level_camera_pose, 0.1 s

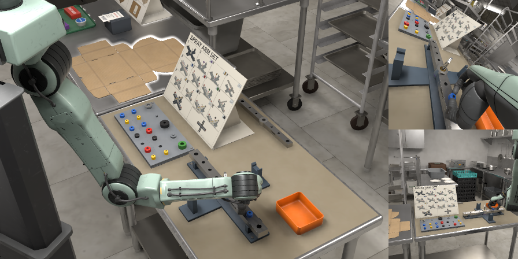R 106 1211 1132, 2 100 6, 21 -7 97, 5, tips 23 39 128, 25 72 130, 8 54 76, -13 51 68. Base. Camera 1265, -3 62 78, 100 4 0
R527803533502600506521493597005t500500500i500500500m500500500r500500500 B500500500

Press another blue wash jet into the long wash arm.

R526805533502600506521494597000t502518490i502484492r500499500
